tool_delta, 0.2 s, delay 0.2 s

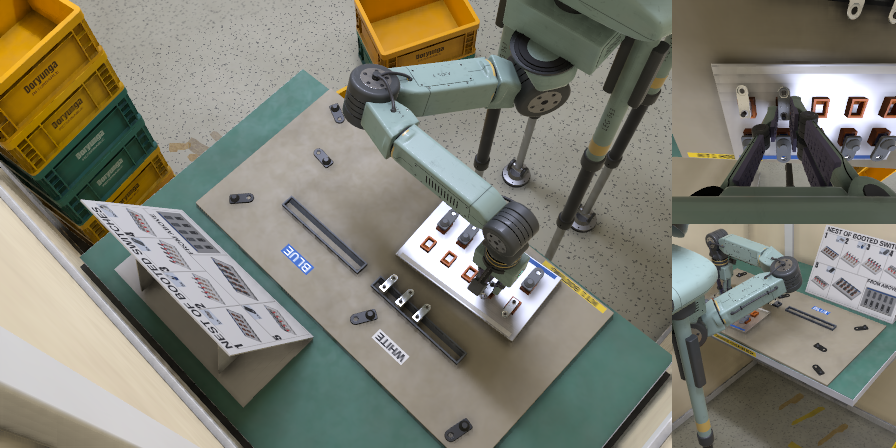R 200 1313 498, 0 100 0, -75 0 67, 14. Base. Camera 1376, -7 90 44, 100 8 0

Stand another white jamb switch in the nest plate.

R497500502500500500494 B500500500
